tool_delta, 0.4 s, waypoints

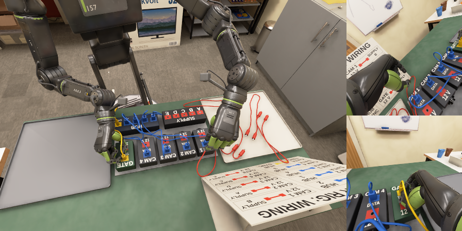R -153 570 201, 51 77 -38, -36 -21 -91, 0, tips 19 36 106, 18 56 109, 7 44 67, -10 42 59, -22 40 54. L 134 476 223, -21 97 -15, 21 20 96, 12, tips 15 -27 124, 15 -66 125, 6 -43 74, -10 -41 66, -21 -39 59. Base. Camera 625, 4 82 56, 100 -5 0

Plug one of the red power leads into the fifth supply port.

R510522420500500500512t498492500i499510499m499500507r500498506l500500505 L501500500500500500501t500500500i500500500m500500500r500500499l501501499
